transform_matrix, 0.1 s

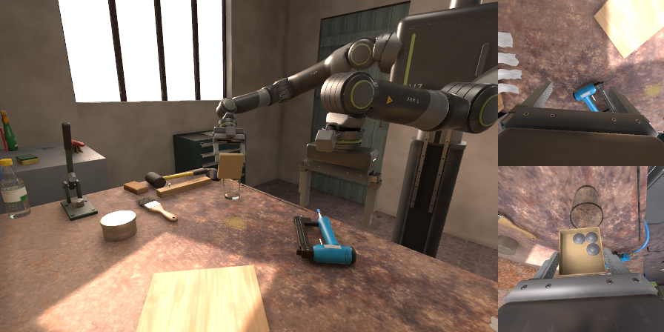R 414 -556 155, 36 44 -82, -84 54 -8, 84. L 605 -96 186, 0 0 -100, 0 -100 0, 110. Camera 1040 62 398, -73 -62 -29, -65 76 2
right matrix: -0.411 -0.839 0.358 0.414 -0.719 0.539 0.439 -0.556 -0.561 -0.077 -0.824 0.155; gripper: 0.084
left matrix: 1.000 0.002 -0.003 0.605 0.002 -1.000 0.002 -0.096 -0.003 -0.002 -1.000 0.186; gripper: 0.110

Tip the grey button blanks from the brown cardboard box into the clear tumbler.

right matrix: -0.392 -0.837 0.381 0.411 -0.694 0.541 0.474 -0.559 -0.603 -0.078 -0.794 0.154; gripper: 0.082
left matrix: 1.000 0.001 -0.001 0.605 0.001 -1.000 0.001 -0.096 -0.001 -0.001 -1.000 0.186
